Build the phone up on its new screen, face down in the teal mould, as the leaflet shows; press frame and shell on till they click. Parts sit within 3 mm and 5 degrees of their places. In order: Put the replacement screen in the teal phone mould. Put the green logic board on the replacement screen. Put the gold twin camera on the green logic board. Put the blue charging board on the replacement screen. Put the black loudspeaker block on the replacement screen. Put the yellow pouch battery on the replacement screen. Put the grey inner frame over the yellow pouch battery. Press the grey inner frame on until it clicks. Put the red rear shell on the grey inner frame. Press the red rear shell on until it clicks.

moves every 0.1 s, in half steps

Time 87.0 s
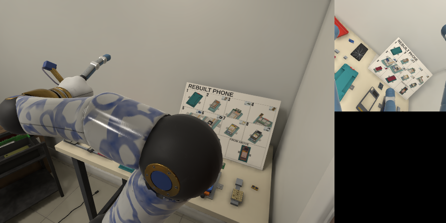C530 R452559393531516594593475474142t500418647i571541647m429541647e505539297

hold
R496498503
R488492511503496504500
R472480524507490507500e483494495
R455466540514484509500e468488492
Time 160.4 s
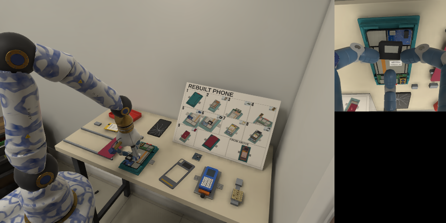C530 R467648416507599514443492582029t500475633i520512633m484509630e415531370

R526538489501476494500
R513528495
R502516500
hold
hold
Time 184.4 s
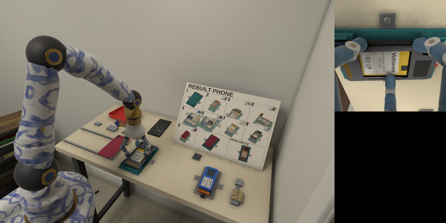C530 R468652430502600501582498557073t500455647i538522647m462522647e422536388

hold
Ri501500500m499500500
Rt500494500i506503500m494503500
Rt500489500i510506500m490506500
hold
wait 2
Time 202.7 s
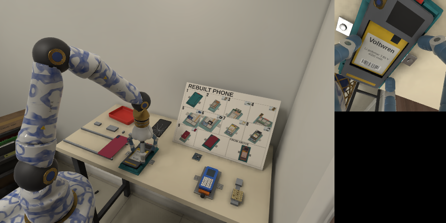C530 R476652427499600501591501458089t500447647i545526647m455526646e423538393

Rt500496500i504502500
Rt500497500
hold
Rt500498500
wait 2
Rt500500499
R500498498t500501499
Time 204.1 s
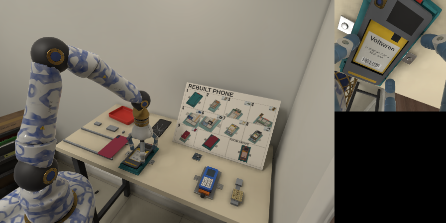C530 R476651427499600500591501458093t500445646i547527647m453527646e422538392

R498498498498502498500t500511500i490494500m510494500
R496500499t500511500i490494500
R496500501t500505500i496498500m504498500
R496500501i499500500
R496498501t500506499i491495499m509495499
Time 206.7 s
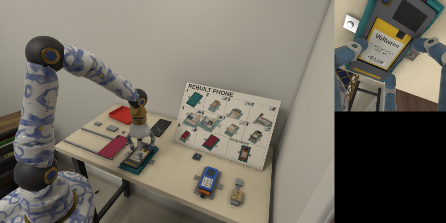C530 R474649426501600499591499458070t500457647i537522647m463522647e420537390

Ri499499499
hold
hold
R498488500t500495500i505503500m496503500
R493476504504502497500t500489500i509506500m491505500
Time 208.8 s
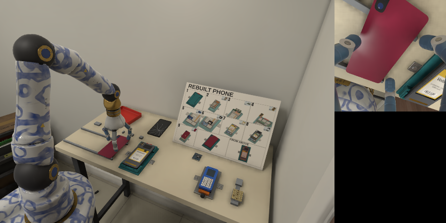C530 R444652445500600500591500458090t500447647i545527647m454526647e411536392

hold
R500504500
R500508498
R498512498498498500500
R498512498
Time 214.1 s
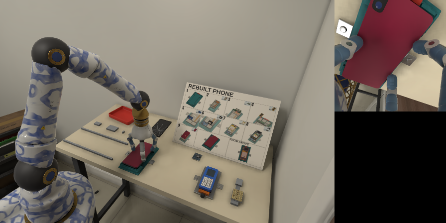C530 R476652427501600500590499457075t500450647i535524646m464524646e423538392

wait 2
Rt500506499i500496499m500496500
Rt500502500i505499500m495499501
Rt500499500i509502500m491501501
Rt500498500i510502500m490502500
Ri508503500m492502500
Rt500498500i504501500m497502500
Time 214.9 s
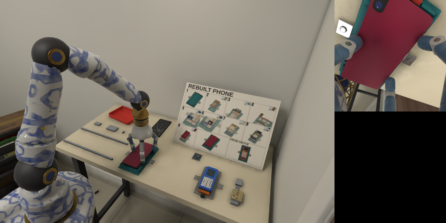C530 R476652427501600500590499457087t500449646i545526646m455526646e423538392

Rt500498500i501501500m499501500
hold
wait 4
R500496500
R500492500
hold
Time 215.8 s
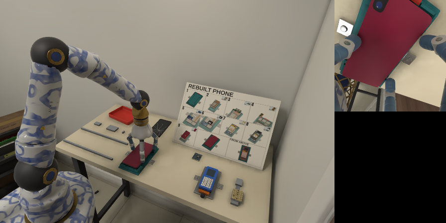C530 R476651427501600500590499457090t500447646i546527646m454526647e422538392

R500496500
Rt500501500
hold
Rt500502500i498499500m502499500
R498500500t500507500i493496500m506496500
R496500499t500505500i495497500m509495500
R496500499t500505500i496497500m504498500
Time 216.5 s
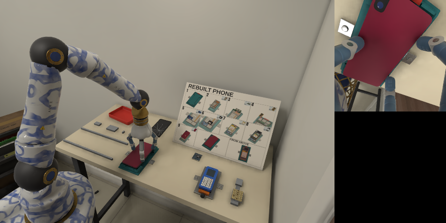C530 R475650427501600500590499457079t500452646i541524646m459524647e422537391

R496500499t500505500i496497500m504498500
R496500499t500501500i498499500
R495500497t500511499i486492498m515491497
R495500497t500501500i499499500m501499500
R495500497t500501500i500500501
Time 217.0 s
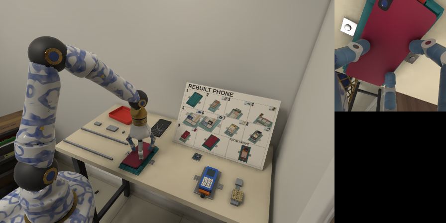C530 R474651427501600500590499457059t500461646i532519646m469518645e421537391

R496502499
R498508498
R500510500
R500510500
R500516500i501501500
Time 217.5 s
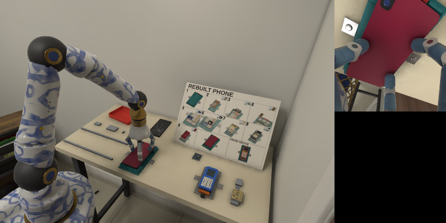C530 R474651427501600500590499457068t500458646i536521647m463521646e421537391

R500520500t500499501
R500522500
R500524500m500501501
hold
hold
R500518500i501501501m500501502
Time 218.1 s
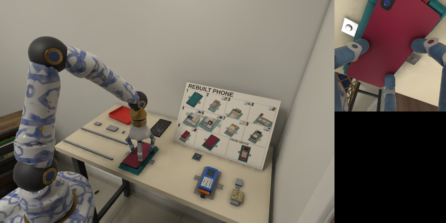C530 R474652427501600500590499457068t500458646i536521646m463521646e422537391

R500510500
R500502500
R500494500500500500500t500498501
R500488500i501501501
R500484500t500499500
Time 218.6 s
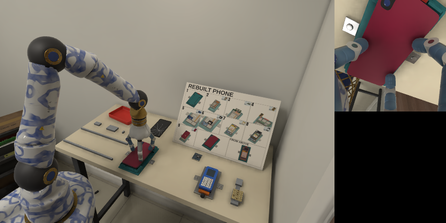C530 R474650427500600500590499457070t500457647i537522647m463522647e421537390

R500488500t500501499i499500499m500500499
Ri499499499m500499499
hold
hold
R502502500t500495500i504502500m496502500
R502504502t500490500i509505500m491505500
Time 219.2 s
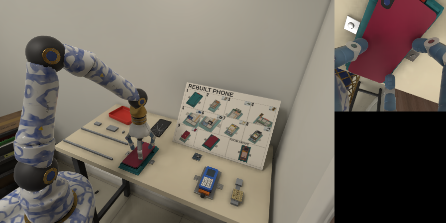C530 R474649427501600500590499457073t500455646i538522646m462522647e421536389

R505504503500502500500t500490500
R505502503m494504500
R504504501
R504504501
R504504501
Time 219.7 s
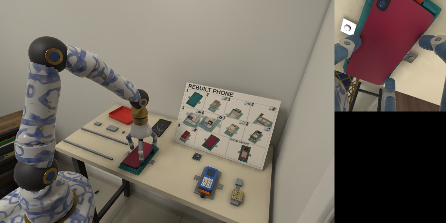C530 R475650427501600500590499456089t500447646i545526646m454526647e422537391

R503504504
R502506502
R500508500
R500508500
R500506500
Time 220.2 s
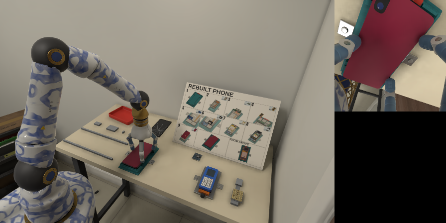C530 R475652428501600500590499456089t500447646i545526646m454526647e422538392

hold
hold
Rt500503500i497499500m502499500
Rt500505500i495497500m504497500
Rt500505500
Rt500505500i500499500m504497500
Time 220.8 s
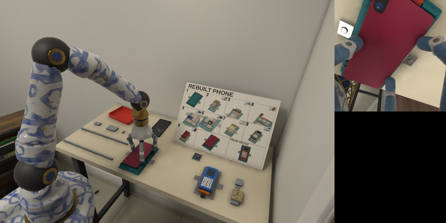C530 R475652428500600500590500456083t500450646i542525646m457525647e423538392

Rt500505500m504497500
Rt500501500i499499500m501499500
Rt500504500i494496500m505496500
Rt500507499i490494499m509494499
hold
Ri493494499
hold
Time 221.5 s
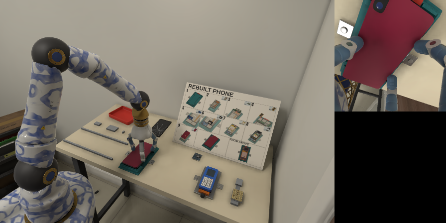C530 R475652427500600500590500456075t500450646i536525646m464525646e423538392

hold
hold
hold
hold
hold
R500500500500498500500
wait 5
Rt500507500i499495500m501496500
Rt500503500i503498500m497498500
Rt500499500i509501500m492501500
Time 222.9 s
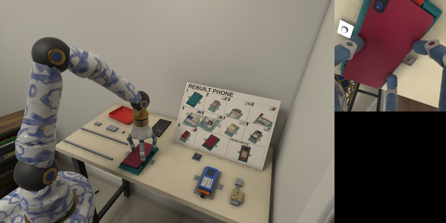C530 R475652428500600500590500457075t500450646i536524646m464525646e423538392

Rt500497500i510502500m490502500
Ri510502500m490502500
Rt500497500
Ri502501500m498500500
Rt500497500m501500500
Ri499500500m501500500
Rt500498501
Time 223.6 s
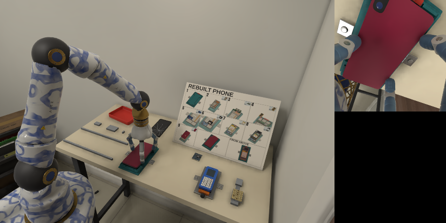C530 R475652428500600500590500457090t500447646i546526646m454526647e423538392

hold
hold
R500498500
R500492500t500502500i496498500m504498500
R500490500t500506500i491495500m509495500
Rt500510499i487493499m513493499
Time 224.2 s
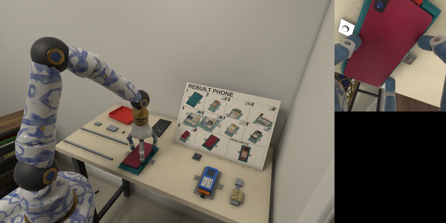C530 R475650427500600500590500457084t500448647i542525646m457525647e422537391

Rt500499499i503502500m497502500
Rm493504500
Rt500494500
hold
hold
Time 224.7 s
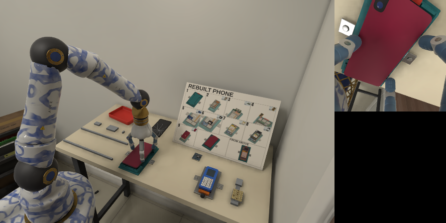C530 R475650427500600500590500457088t500447646i545526646m455526646e422537391

R493500497500498500500t500505500i496497500m504497500
R487502494
R489506496t500505500i496497500m504497500
R496510499t500505500i496498500m504498500
R500512498t500505500i496498500m504498500
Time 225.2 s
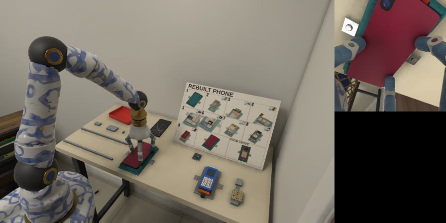C530 R474651427501600500591499458077t500454646i541523646m459523646e422537391

R500514498t500501500i498499500m502499500
R500518500t500515497i480489496m520489496
R500522500t500529491i463480486m536479486
R500524500t500536487i457476479m544475479
R504522497t500527492i478487490m523487490
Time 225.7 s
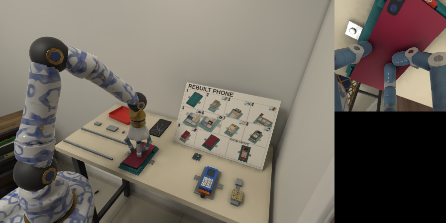C530 R472653428499600501591501458017t500464643i506503632m494502633e422538392

Rt500494503i527515511m474516511
R515516493497500495500t500491505m470520514
R513516493t500491504m473517510
Ri517511504m482511504
Ri515510504m484510504
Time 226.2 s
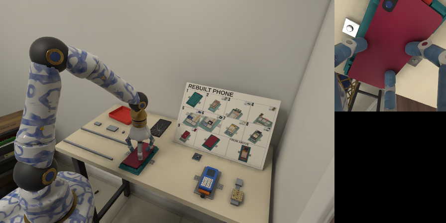C530 R473652427499600501591501458058t500456647i530517644m471517644e423537391

R502502502500500500500t500501500i515510504m484510504
Rt500501499i514510503m485509503
Rt500502499i512508502m487508502
hold
Ri506503501
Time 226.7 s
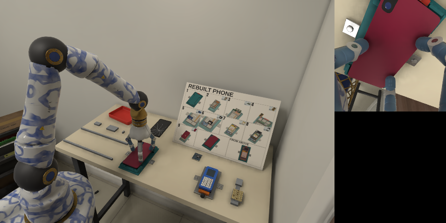C530 R474651427500600501591501458076t500458646i541525647m459524647e422537391

Ri504502501m495503501
R500518498498500500500i502501501m497502501
R501532496i501500501m498501501
R501530496498500500500i500500501m499501501
R499520496i499500502m500501502
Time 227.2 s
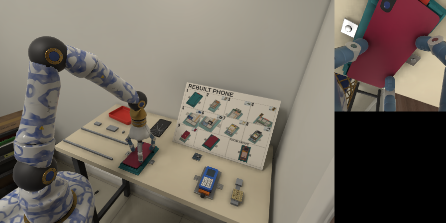C530 R474652427501600500591499458076t500457646i542523646m459523646e422537392

R499510496i498500502m500501502
R499500496t500501501i497499502m501500502
R500492498i495499501m501500501
R500486498i494499500m502500500
R500486498i496499499m503498499
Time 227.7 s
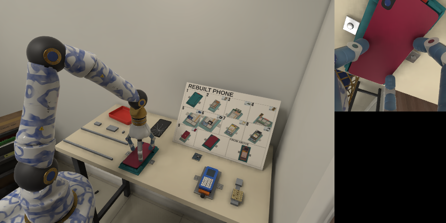C530 R474650427501600500591499458072t500458647i538522648m461523648e421537390

R500492500i498499499m503498499
hold
hold
R500486498502498498500t500499500i501500500
R497468496505498495500t500493500i506503500m495503500
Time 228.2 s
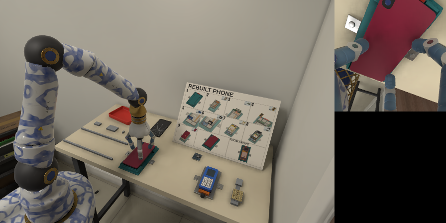C530 R474647427502600500591499458069t500458647i537522647m463521647e420536389

R490444492515500485500t500488500i511505500m490506500
R485428487527500472500t500485500i514507500m487508500
R475416478536500464500i510506499
R470412471536500464500
R467416470526500475500
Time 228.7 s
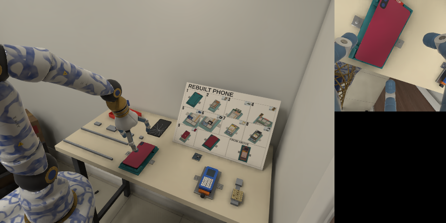C530 R469627422527593526589487456101t500442647i550529647m450529647e408531354

R472428473514500487500
R480446480
R485466487500500500500
R493484495
R498496498
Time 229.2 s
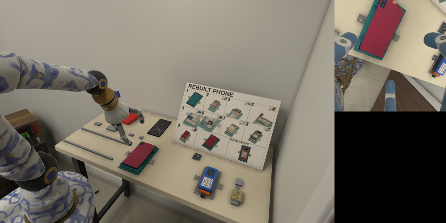C530 R465616418530591529588485456101t500442647i551530646m450529647e401534336

hold
hold
hold
hold
hold
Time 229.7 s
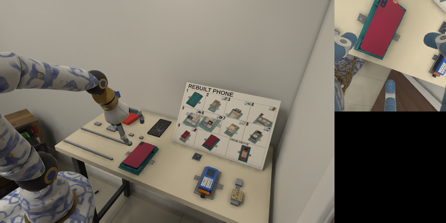C530 R465616418530591529588485456101t500442647i551530646m450529647e401534336

hold
hold
hold
hold
hold
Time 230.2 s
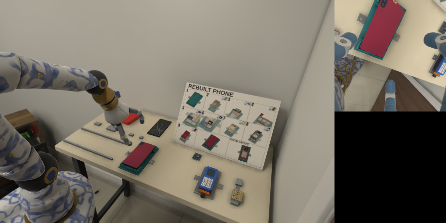C530 R465616418530591529588485456101t500442647i551530646m450529647e401534336

done
